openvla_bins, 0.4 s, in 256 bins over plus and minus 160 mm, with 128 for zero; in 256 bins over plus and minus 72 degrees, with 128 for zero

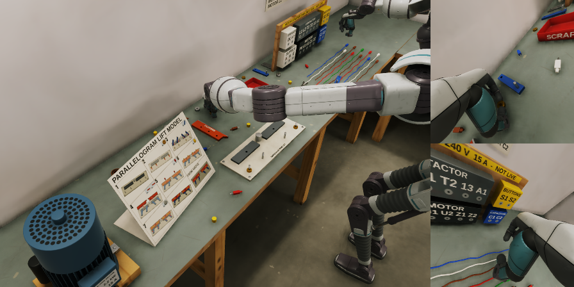R 803 -678 2157, -1 75 66, -20 -65 73, 23, tips 25 28 133, 25 89 135, 8 54 93. L -21 -153 1797, 0 75 67, 34 63 -70, 6, tips 24 -38 133, 27 -75 135, 9 -54 83. Base. Camera 1085, 0 -74 -67

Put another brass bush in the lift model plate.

128 128 128 128 128 128 49 128 128 128 128 128 128 128 128 128 140 110 87 128 142 140 0 128 128 128 128 128 128 128 128 126 128 128 128
